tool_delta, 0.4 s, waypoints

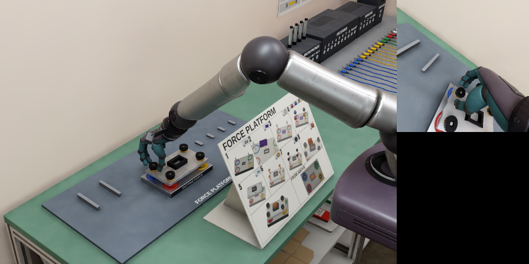R -125 880 1226, 0 100 0, -74 0 68, 38, tips 15 20 124, 23 73 125, 6 73 125, -9 40 66, -21 39 59. Base. Camera 951, 1 53 85, 100 -1 0

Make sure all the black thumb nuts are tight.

R499501500500500500487t500505500i500491500m500491500r500500500l500500499 B500500500
